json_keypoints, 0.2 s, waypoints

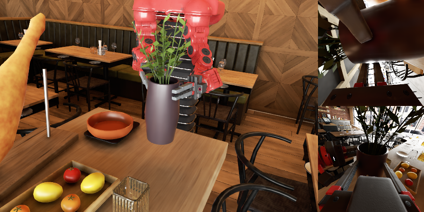R 782 274 274, 70 66 -27, 69 -73 0, 74. L 843 363 277, 98 -20 0, 1 9 -100, 11. Camera 1534 626 533, -84 -39 -38, -44 90 6
{"right": {"points": [698.5, 194.5, 306.9, 749.9, 308.2, 274.5, 814.7, 239.9, 274.4]}, "left": {"points": [725.5, 387.6, 277.7, 843.2, 364.6, 261.9, 842.8, 361.8, 292.4]}}

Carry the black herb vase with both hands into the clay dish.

{"right": {"points": [692.9, 187.3, 311.2, 740.9, 302.1, 280.6, 805.7, 239.7, 280.6]}, "left": {"points": [723.9, 358.0, 280.6, 840.9, 331.0, 265.3, 840.1, 328.1, 296.8]}}
